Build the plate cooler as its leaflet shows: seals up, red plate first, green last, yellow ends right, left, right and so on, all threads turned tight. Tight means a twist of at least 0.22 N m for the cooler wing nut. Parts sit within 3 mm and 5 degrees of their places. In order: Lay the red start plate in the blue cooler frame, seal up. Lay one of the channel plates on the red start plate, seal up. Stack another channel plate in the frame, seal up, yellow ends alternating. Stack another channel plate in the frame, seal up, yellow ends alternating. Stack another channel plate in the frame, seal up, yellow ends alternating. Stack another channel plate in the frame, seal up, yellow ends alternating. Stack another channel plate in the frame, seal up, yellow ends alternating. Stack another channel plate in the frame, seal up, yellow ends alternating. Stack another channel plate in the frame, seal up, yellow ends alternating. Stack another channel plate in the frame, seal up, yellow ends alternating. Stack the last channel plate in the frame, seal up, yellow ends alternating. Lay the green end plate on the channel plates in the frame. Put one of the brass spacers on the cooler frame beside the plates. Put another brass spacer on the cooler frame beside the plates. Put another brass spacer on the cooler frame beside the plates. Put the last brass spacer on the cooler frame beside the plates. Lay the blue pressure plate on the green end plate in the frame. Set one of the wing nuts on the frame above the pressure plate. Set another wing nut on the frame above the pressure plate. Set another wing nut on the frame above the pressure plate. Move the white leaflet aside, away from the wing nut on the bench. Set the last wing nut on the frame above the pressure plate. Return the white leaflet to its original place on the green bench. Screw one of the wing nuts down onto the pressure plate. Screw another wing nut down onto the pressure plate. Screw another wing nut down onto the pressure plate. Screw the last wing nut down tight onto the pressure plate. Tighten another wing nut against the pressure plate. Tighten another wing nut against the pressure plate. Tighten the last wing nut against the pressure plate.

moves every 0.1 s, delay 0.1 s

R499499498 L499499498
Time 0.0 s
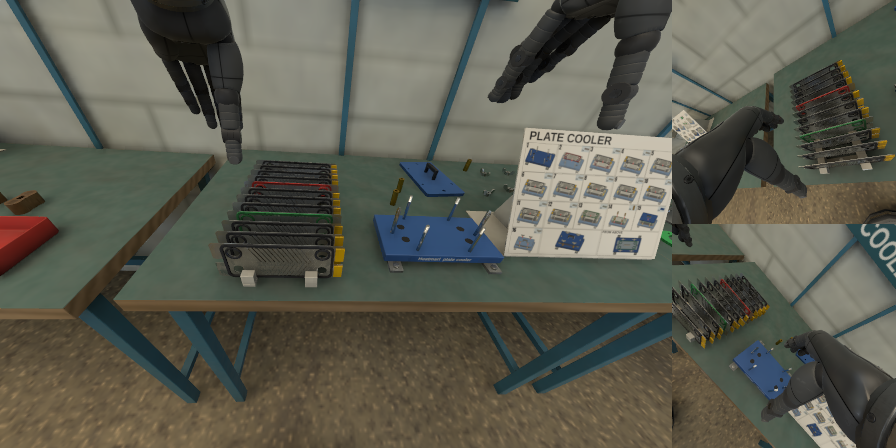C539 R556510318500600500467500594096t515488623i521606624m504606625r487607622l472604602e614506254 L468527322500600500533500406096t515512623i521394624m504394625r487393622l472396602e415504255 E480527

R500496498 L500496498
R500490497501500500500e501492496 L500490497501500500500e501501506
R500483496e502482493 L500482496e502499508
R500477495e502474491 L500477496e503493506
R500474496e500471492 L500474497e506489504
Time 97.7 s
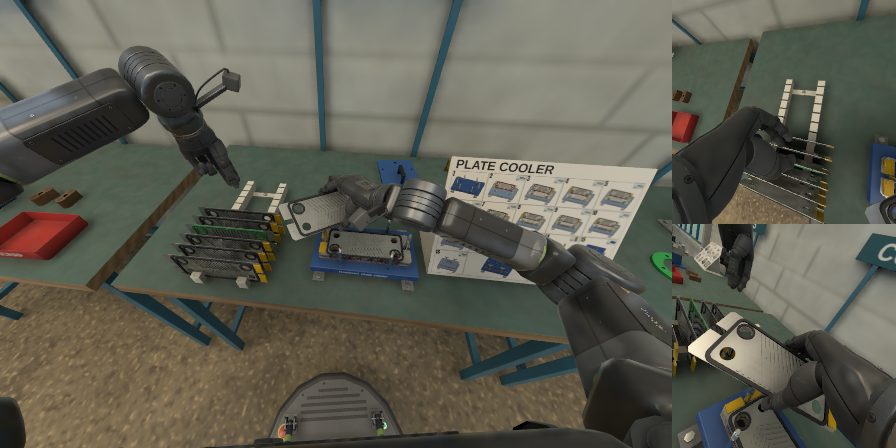C548 R500596345464590524458462582085t519499626i523603625m503595625r486596623l472599605e600586293 L437582356527595482546471416019t515470624i524436625m506436625r490460566l479461560e382543286 E497546

R534510491484531484500 L473521510515536511500e480515477
R530511491486528486500 L477524508513530509500
R524512493488523488500 L483527505510523507500
R516510495492515491500 L490524503507514504500
R509508497496507495500 L497518501503506502500
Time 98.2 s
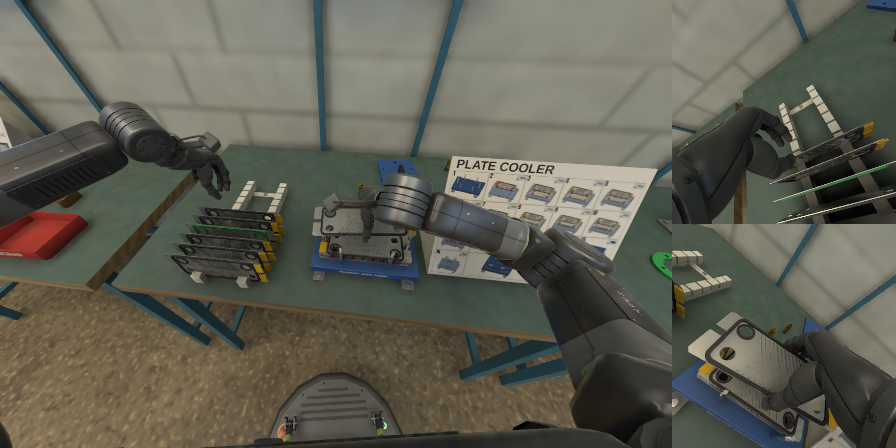C548 R517603341497599510503490599085t519499626i523603625m503595625r486596623l472599605e592583300 L424596362502600497493497400019t515470624i524436625m506436625r490460566l479461560e374550275 E497546

R504504498498502498500 L501509499
hold
L501499499501500500500
R500499499
hold
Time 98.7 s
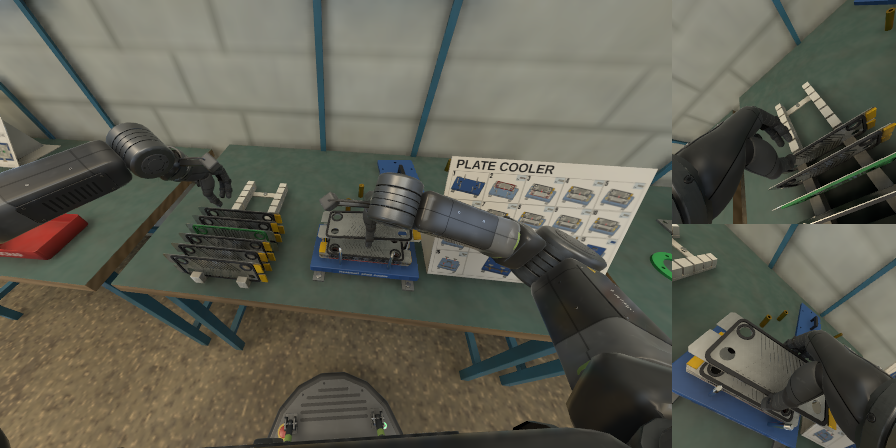C548 R520605340502600505509494599085t519499626i523603625m503595625r486597623l472599605e591583301 L423601362500600500487500401019t515470624i524436625m506436625r490460566l479461560e373553274 E497546

hold
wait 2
L502498499
R502498499
hold
R501499499
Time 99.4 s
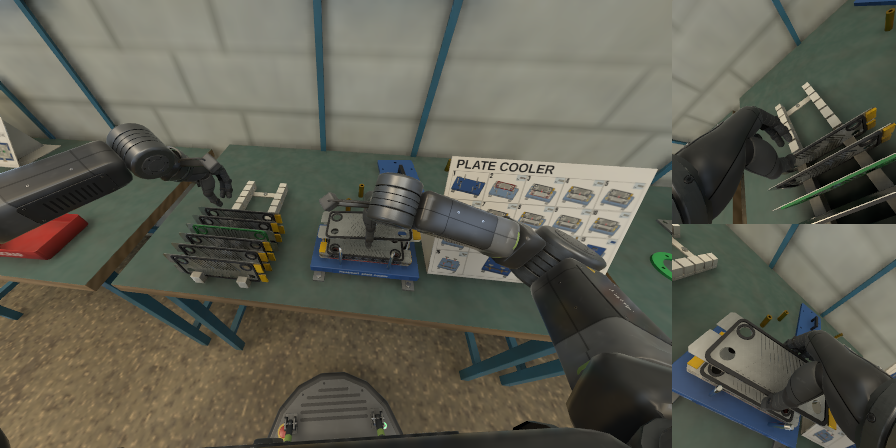C548 R520605340502600505509494599085t519499626i523603625m503595625r486596623l472599605e591583301 L423601362500600500487500401019t515470624i524436625m506436625r490460566l479461560e373553274 E497546

Re501496501
hold
hold
R502503499501499504500 L501505499t500497500i500503500m501503500
R502507498501499507500 L501512499t501496499i499503499m500502499r500500499l500500499
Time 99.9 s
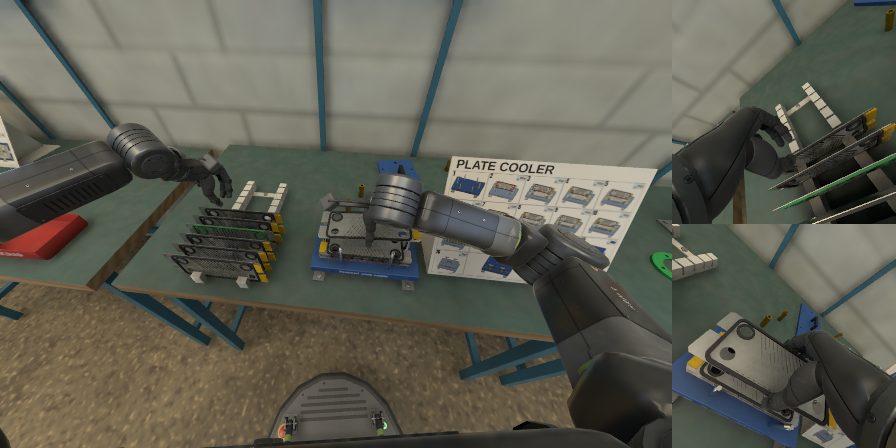C548 R520605340501600506509494599085t519499626i523603625m503595625r486596623l472599605e592583300 L423601362500600500487500401019t515470624i524436625m506436625r490460566l479461560e373553274 E497546

R503511498501500506500 L501519498t500499500i500502500m500501500r500501500l501500500
R502514499501500505500 L501521498t500496499i500502499m500502499r500500499
R501518499 L500520499t501490497i499505498m500505498r500500498l500500498
R500519499 L500515500t500500501i499500500m500500501r500499500l499500500
R501518499 L501511499t500496499i500502500m500502500r500500499l500500499
